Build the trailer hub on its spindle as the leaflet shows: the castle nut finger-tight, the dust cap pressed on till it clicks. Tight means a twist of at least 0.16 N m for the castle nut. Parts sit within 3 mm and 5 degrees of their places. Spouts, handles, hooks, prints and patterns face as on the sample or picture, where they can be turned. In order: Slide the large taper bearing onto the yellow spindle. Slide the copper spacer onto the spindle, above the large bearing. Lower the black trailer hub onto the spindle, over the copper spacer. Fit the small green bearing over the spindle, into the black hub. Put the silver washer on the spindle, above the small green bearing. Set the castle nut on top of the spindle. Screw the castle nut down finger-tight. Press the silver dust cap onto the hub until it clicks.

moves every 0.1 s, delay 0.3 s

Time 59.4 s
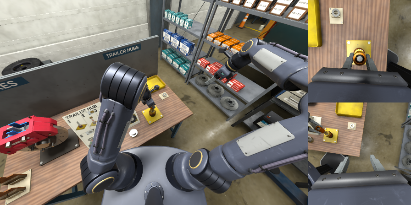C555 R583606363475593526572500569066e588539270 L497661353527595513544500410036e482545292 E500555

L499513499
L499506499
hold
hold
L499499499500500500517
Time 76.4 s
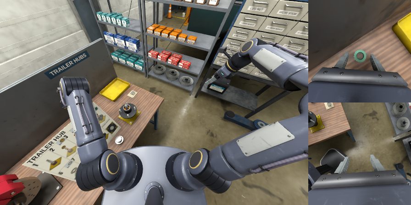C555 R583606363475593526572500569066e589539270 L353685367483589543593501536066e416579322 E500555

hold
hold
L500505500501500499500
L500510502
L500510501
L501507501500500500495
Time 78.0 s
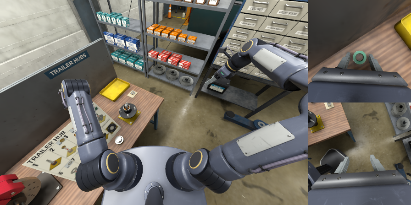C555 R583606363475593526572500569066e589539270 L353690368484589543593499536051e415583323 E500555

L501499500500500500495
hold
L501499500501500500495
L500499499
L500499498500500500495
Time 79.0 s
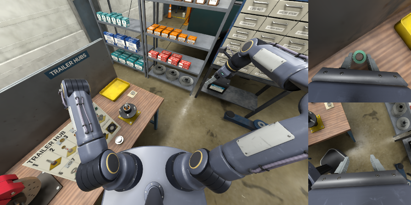C555 R583606363475593526572500569066e589539270 L353690368484589543593499536043e415583323 E500555

L507463501500507500500
L513454503500511500500
L523453506501513500500e518470491
L531458508500514500500
L539465512500514500500
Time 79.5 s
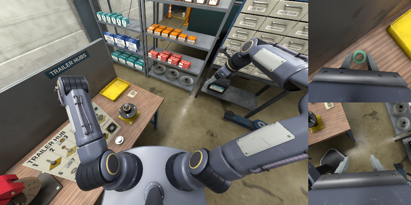C555 R583606363475593526572500569066e589539270 L355678369487589544596500529043e417577321 E500555

L544470513500514500500
L548476512500515500500
L550479510500515500500
L551482506500514500500
L553484501500514500500e523482488
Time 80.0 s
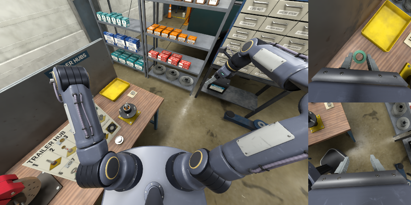C555 R583606363475593526572500569066e589539270 L373659375498588547600500504043e428562316 E500555

L553485495500515499500e521481485
L552486489500515499500e517480482
L552487484500516500500e515479479
L550489481500515500500e513481478
L548491477500515500500e510482476
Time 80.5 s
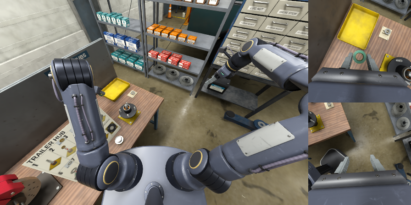C555 R583606363475593526572500569066e589539270 L401651376511589545597500477043e439551309 E500555

L547492474500515500500e508483475
L547493472500515499500
L546494472500515499500
L546497472500516500500
L541501475499514500500
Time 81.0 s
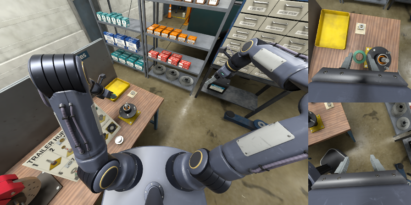C555 R583606363475593526572500569066e589539270 L427646365522589541587501451043e446540296 E500555

L531506481499511500500
L519509488500508500500
L509507493
hold
hold
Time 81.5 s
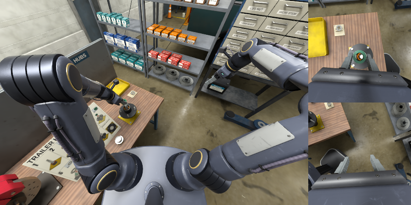C555 R583606363475593526572500569066e588539271 L447647353531589534573500432043e447535286 E500555

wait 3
L499500499
hold
L499499499
L499499499
hold
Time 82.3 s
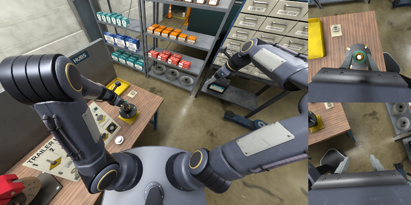C555 R583606363475593526572500569066e588539271 L449648352532589533572500430043e447535286 E500555

hold
L499502499500501499500
L499505499
L499510499
L499515499
L499521499
L500524498
L499521499
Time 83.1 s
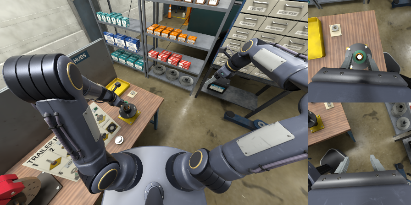C555 R583606363475593526572500569066e589539271 L448651352533589533571500430043e446536289 E500555

L499515499e499509514
L499507499
hold
hold
L499499499500499500518
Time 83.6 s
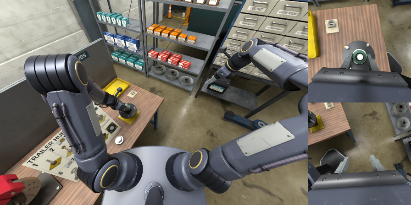C555 R583606363475593526572500569066e589539270 L448661352533588533571499430043e443541297 E500555

hold
hold
hold
L500498499
L497489497
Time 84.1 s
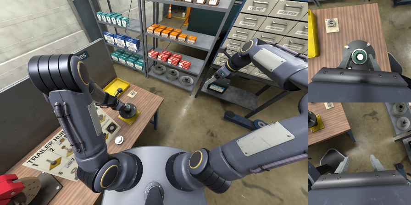C555 R583606363475593526572500569066e588539270 L448662352533589533572500430058e443541297 E500555

L494477494
L490465492500498500500
L486458492499495501500
L479455497498491502500
L473457502497488502500
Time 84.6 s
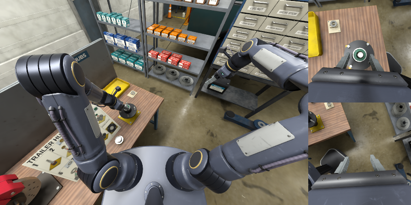C555 R583606363475593526572500569066e588539270 L446656350533588533572500431061e444539293 E500555

L468458504497487502500e511493479
L466458504497487502500
L466459502497488502500
L465461502497489502500
L465462501498490501500
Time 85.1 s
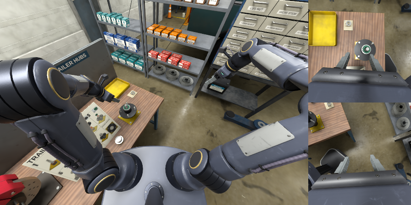C555 R583606363475593526572500569066e589539271 L433633350523591535584500445061e447531276 E500555

L468465501498491501500
L475472500499493501500
L482479500499495501500
L490489499
hold
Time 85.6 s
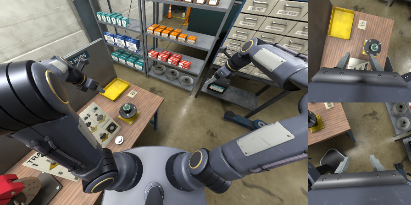C555 R583606363475593526572500569066e589539271 L416613352515593535592499462061e449530272 E500555

hold
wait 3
L501499499
hold
hold
hold
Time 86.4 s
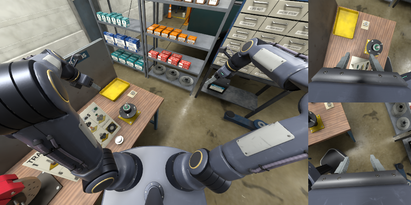C555 R583606363475593526572500569066e589539271 L413609352513593534593500464061e449530272 E500555

B500500503
B500500513
B500500528
B500500543
B501501555
B501501565
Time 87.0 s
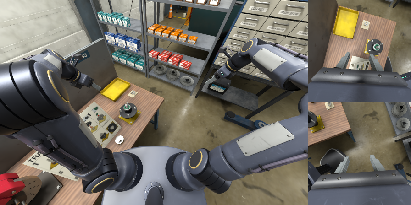C555 R583606363475593526572500569066e588539271 L413609352513593534593500464061e449530272 E500555

L499500499 B500501571
B500501576
B500501574
B501500571
B501500565
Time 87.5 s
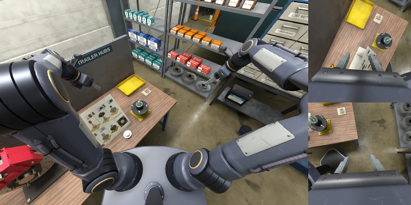C555 R583606363475593526572500569066e589539270 L413609352513593534593500464061e449530271 E500555

B501501557
B500501545
B500500531
B500500516
hold
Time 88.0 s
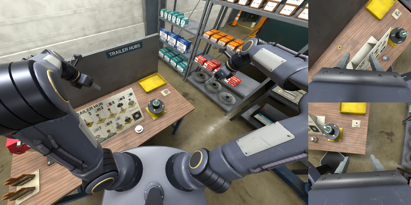C555 R583606363475593526572500569066e588539271 L413609352513593534593500464061e449530272 E500555

hold
hold
R499501500500500500494
R494507506
R488516513
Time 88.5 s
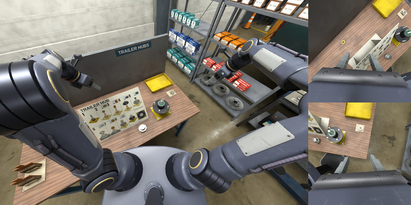C555 R583606363475593526572500569066e589539271 L413609352513593534593500464061e449530272 E500555

R482526521
R478532527501501500500
R476535530
R476535530
R475537530
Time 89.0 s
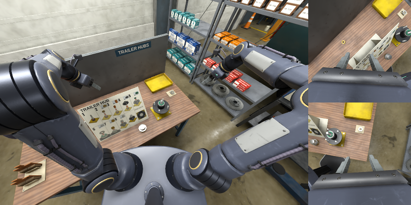C555 R579613369475593526572500569060e590541277 L413609352513593534593500464061e449530272 E500555

R475537529501501500500
R476538528
R476539528
R476539526e492528535
R476541526501501501500
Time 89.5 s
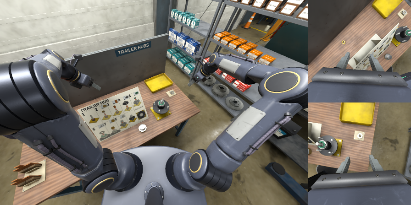C555 R566632385475593527573500568060e589551295 L413609352513593534593500464061e449530271 E500555

R478540525
R478542524
R478542522501501500500
R479543521
R481543519
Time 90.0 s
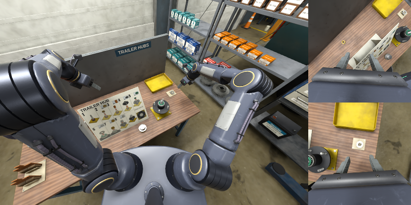C555 R554654399474593528574500567060e583566314 L413609352513593534593500464061e449530271 E500555

R484541516
R488534511e491533515
R493524506
R498513502
hold
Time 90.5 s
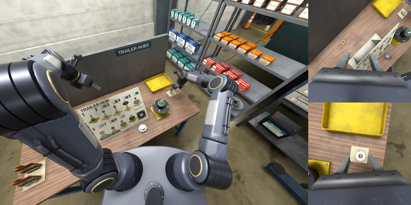C555 R543677410475593528574500567060e574584327 L413609351513593534593500464061e449530271 E500555

hold
hold
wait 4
R501499499500496500500
R501499499500491500500
R501500498500487500500
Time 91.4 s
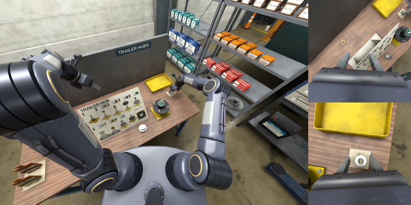C555 R541684412475592529575500567060e573590330 L413609351513593534593500464061e449530271 E500555

R501501498500484500500
R501501498500482500500
R501502498500482500500
R501502497500482500500
R501502497500483500500
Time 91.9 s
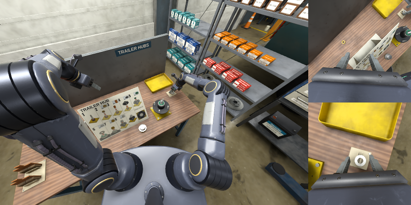C555 R542684412470592524562500579060e575594330 L413609351513593534593500464061e449530271 E500555

R501503498500484500500
R501505498500486500500
R501505498500489500500
R501505498500493500495
R500503498
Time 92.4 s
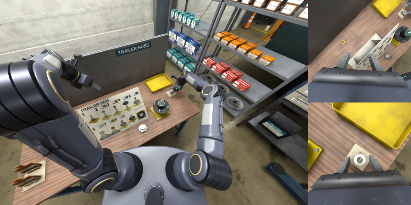C555 R542686411464593513534500594060e575602332 L413609351513593534593500464061e449530271 E500555

R499500499500499500500
R498499500500500500495
R499499499500500500495
R500499499500500500495
R500499499501500500495
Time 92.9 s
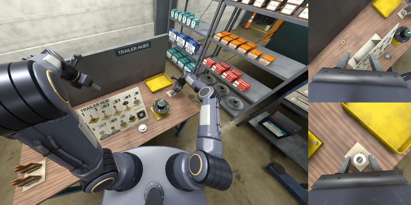C555 R543688411463593508523500597055e573607332 L413609351513593534593500464061e449530271 E500555

R499500499500500500495
R500500498500500500495
R500500499500500500495
R500499500501500500495
R500499499500500500495
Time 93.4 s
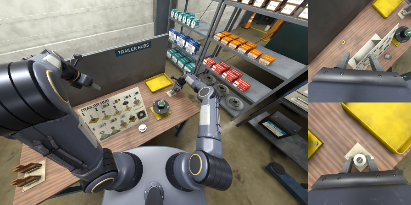C555 R542688411463592509523500597042e573607333 L413609351513593534593500464061e449530271 E500555

R499493498
R499481497500501500495
R496468492
R490459483500501500500
R485455475500502500500e515453485
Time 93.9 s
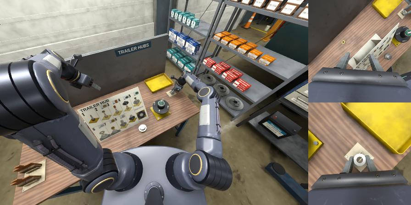C555 R542687411463593508523500597037e573607332 L413609351513593534593500464061e449530271 E500555

R483454471500502500500
R482456468500502501500
R481459467500502501500
R479462464500502500500
R477465460499502500500
